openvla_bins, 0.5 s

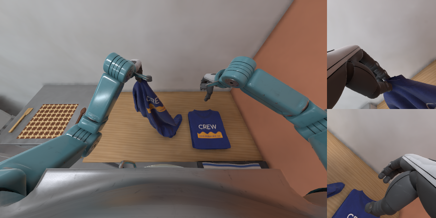R 203 -79 539, 0 57 82, 0 -82 57, 60, tips 15 9 125, 21 84 125, 4 84 126. L -119 -156 550, 0 34 94, 0 94 -34, 0, tips 15 -33 124, 22 -47 125, 4 -48 126. Base. Head 0 55. Camera 1680, 0 -57 -82

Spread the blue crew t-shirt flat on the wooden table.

128 107 98 128 128 128 159 128 128 128 128 128 128 128 128 128 128 107 98 126 128 128 0 128 128 128 128 128 128 128 128 128 128 128 128 128 128
